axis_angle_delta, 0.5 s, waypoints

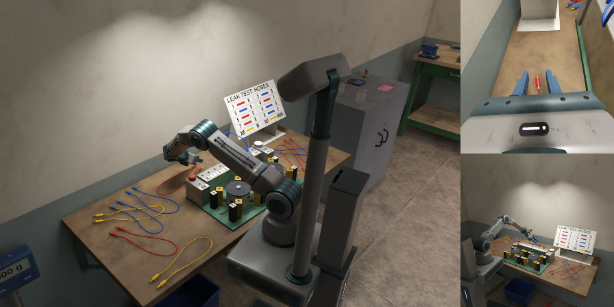R 669 -298 81, -5 -82 -57, -100 8 -2, 35. Base. Camera -320 988 1094, 45 -73 -52, -85 -53 1

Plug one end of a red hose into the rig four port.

position: 0.2 0.1 -1.9; rotation: -0.70 0.52 0.49 3.1
base: 0.0 0.0 0.0
